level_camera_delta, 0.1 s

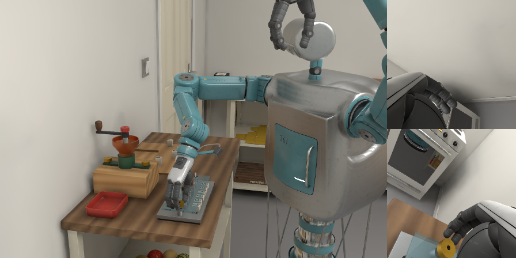R -36 561 1050, 0 100 1, -52 0 -85, 36, tips 15 21 124, 24 72 125, 6 72 125. L 194 65 778, 0 100 0, 88 0 47, 45, tips 15 -17 124, 21 -77 125, 4 -77 125. Base. Camera 1471, 0 30 95, 100 -1 0

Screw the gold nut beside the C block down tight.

R499500500500460499499t500501500i501500500m500500500 L500500500500500500501t500500500i500500500m500500500 B500500500
